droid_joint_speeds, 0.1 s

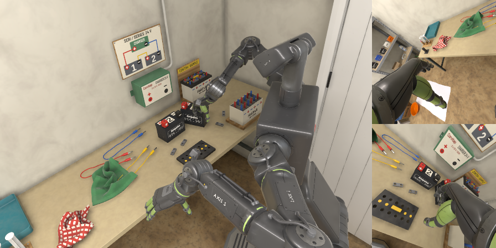R joints 109 49 -117 129 55 -82 108, 438 -210 202, -1 0 -100, 91 -41 0, 46, tips 15 5 124, 15 88 125, 6 43 74, -10 40 66, -21 39 60. L joints 60 118 -48 142 81 -64 52, 298 400 304, -1 1 -100, -96 -29 1, 96, tips 15 12 123, 21 -106 124, 4 -106 125, -13 -107 122, -28 -104 102. Torso joints 445. Base. Camera -21 816 1040, 37 -70 -61, -91 -40 -10

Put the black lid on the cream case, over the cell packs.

[-0.33, -0.70, 0.15, -0.34, -0.02, -0.15, 0.39, 0.53, 0.000, 0.000, 0.000, 0.000, 0.000, 0.000, 0.000, 0.000, 0.000, 0.000, 0.000, 0.000, 0.000, 0.000, 0.000, 0.00, 0.00, 0.00, 0.00, 0.00, 0.00, 0.00, 0.00, 0.000, 0.000, 0.000, 0.000, 0.000, 0.000, 0.000, 0.000, 0.000, 0.000, 0.000, 0.000, 0.000, 0.000, 0.000, 0.000, 0.000, 0.000, 0.00]
